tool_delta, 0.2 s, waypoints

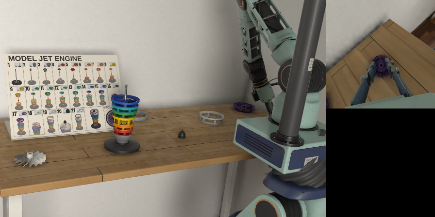R 538 506 1583, 50 87 -1, -2 0 -100, 34. Base. Camera 1300, 3 30 95, 100 -10 0

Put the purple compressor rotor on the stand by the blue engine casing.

R500500500500500500466 B500500500
